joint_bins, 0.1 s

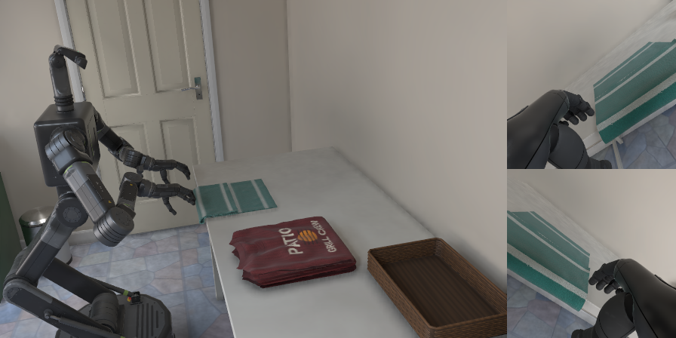R joints 36 45 -79 136 -22 -87 83, 381 -126 857, 44 0 -90, 90 0 44, 70, tips 15 4 125, 21 89 126, 4 89 125, -12 90 122, -28 91 109. L joints 25 41 -68 136 -24 -85 74, 380 121 857, 44 0 -90, -90 0 -44, 70, tips 15 -5 125, 21 -89 126, 4 -89 125, -12 -89 121, -27 -88 110. Torso joints 295. Base. Camera 374 -1808 1667, 16 91 -38, 98 -20 -7

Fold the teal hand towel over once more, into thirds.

123 129 122 124 106 130 135 186 128 128 128 128 128 128 128 128 128 128 128 128 128 128 128 122 129 124 124 107 134 137 185 128 128 128 128 128 128 128 128 128 128 128 128 128 128 128 128 128 128 128
